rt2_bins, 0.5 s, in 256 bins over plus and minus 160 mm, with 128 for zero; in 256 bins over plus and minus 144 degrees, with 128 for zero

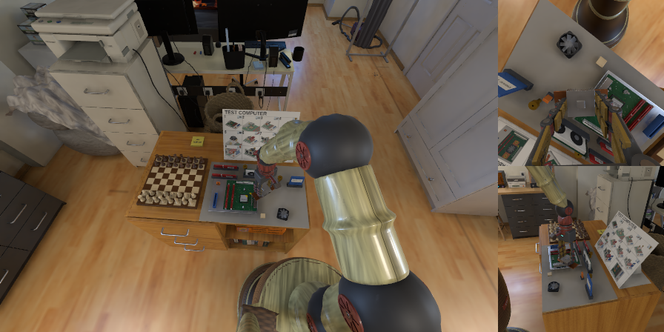R 482 213 110, 1 -1 -100, -70 71 -1, 55. Camera 46 207 965, 54 10 -84, 18 -98 0

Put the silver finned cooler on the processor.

0 102 192 122 128 128 168 166
